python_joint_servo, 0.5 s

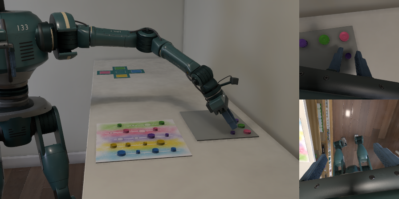R joints 113 28 -85 112 -65 96 -94, 347 -61 281, 0 0 -100, 0 -100 0, 110. L joints 79 74 -99 62 -112 45 51, 502 697 45, 38 44 -82, 75 -66 0, 29. Torso joints 418. Base. Camera 1334 -53 510, -85 42 -33, 45 90 0
right.servo_j([1.979, 0.486, -1.490, 1.951, -1.133, 1.680, -1.636])
right.gripper.move(0.110)
left.servo_j([1.371, 1.294, -1.724, 1.078, -1.950, 0.786, 0.893])
left.gripper.move(0.029)
torso.move(0.418)
base.move(0.000, 0.000, 0.000)

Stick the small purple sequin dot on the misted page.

left.servo_j([1.324, 1.260, -1.732, 1.036, -1.945, 0.737, 0.912])
